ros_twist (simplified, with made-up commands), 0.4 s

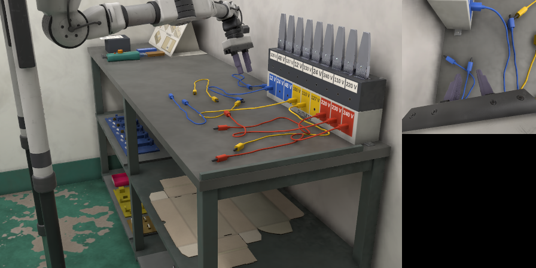R 907 184 67, 11 -41 -91, -97 -26 0, 35. Base. Camera 22 -1338 489, 39 85 -36, 91 -42 -1

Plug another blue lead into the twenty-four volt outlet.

twist: {linear: {x: 0.006, y: -0.039, z: -0.079}, angular: {x: -0.01, y: 0.02, z: -0.08}}
gripper: {position: 0.035}
cmd_vel: {linear: {x: 0.000, y: 0.000}, angular: {z: 0.000}}
